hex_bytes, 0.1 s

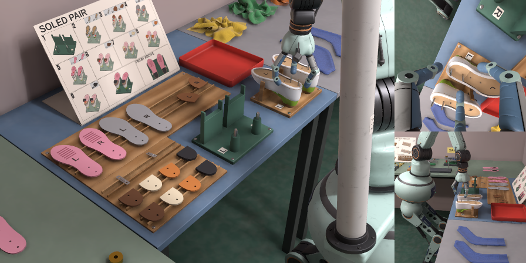R 283 749 1240, 0 100 0, -76 0 65, 76, tips 0 -46 147, 40 23 147, -40 23 147. Base. Camera 849, 0 61 79, 100 -1 0

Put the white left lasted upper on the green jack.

80B80386C80080080077D800800800800800800800800800800800800
